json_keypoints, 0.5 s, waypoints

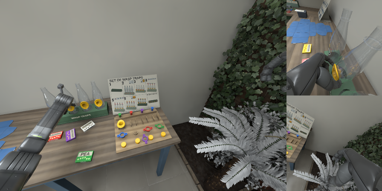R 378 -440 481, 0 0 -100, 100 -8 0, 52, tips 15 13 124, 24 80 125, 7 80 125, -10 40 66, -21 39 59. L 623 539 141, 69 3 -72, 26 -94 22, 34, tips 15 -14 125, 15 -80 125, 7 -45 62, -10 -43 56, -22 -41 51. Base. Head 0 36. Camera 82 0 644, 81 0 -59, 0 -100 0
{"right": {"points": [377.9, -440.2, 601.4, 342.1, -437.1, 481.4, 413.6, -443.2, 481.3], "thumb": [15.4, 13.3, 124.3], "index": [24.2, 80.2, 125.2], "middle": [6.7, 80.1, 125.2], "ring": [-9.8, 40.4, 66.2], "little": [-21.0, 39.4, 59.3]}, "left": {"points": [540.5, 536.0, 228.1, 630.3, 513.8, 147.1, 616.0, 564.5, 135.3], "thumb": [14.6, -13.6, 124.5], "index": [14.7, -80.1, 125.2], "middle": [6.5, -45.1, 62.4], "ring": [-9.9, -43.0, 56.2], "little": [-21.8, -41.5, 51.3]}, "base": [0.0, 0.0, 0.000], "head": [0.002, 0.627]}

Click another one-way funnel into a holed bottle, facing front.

{"right": {"points": [377.7, -441.2, 601.3, 341.7, -437.1, 481.4, 413.1, -443.9, 481.3], "thumb": [15.5, 13.4, 124.3], "index": [24.2, 80.3, 125.2], "ring": [-9.8, 40.4, 66.3], "little": [-21.4, 39.4, 58.6]}, "left": {"points": [540.7, 536.2, 226.4, 628.6, 521.4, 143.8, 618.5, 557.3, 135.4], "thumb": [14.8, -22.7, 123.9], "index": [16.0, -71.8, 124.7], "middle": [6.6, -44.2, 62.9], "ring": [-10.0, -43.3, 56.1], "little": [-21.1, -40.6, 52.1]}, "base": [0.0, -0.6, 0.000], "head": [0.004, 0.629]}
